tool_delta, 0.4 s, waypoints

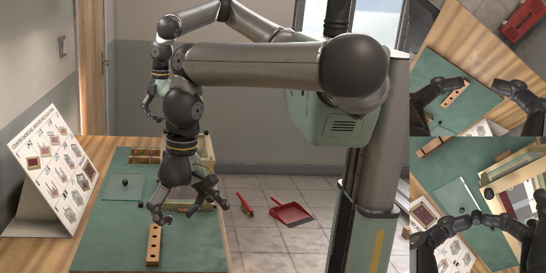R -134 427 1426, -1 100 1, 94 1 -34, 10, tips 0 -16 129, 23 80 145, 0 12 131, -23 78 144. L -29 437 775, 0 100 1, -78 0 -62, 34, tips 0 27 129, 23 -102 129, 0 -25 131, -23 -100 131. Base. Camera 656, 2 32 95, 100 -5 0

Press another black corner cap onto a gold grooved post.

R356581499499500524490t500505497i500499500m500491495r500500500 L501500500500500500499t500500500i500500500m500500500r500496496 B500500500
